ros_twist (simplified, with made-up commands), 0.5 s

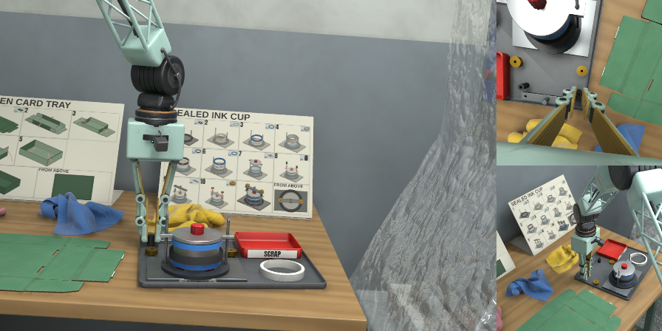R 793 -424 42, -1 0 -100, -15 99 0, 15. Camera -554 -596 451, 98 -2 -18, -1 -100 7

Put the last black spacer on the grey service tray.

twist: {linear: {x: 0.000, y: 0.000, z: -0.007}, angular: {x: 0.00, y: -0.01, z: 0.00}}
gripper: {position: 0.027}
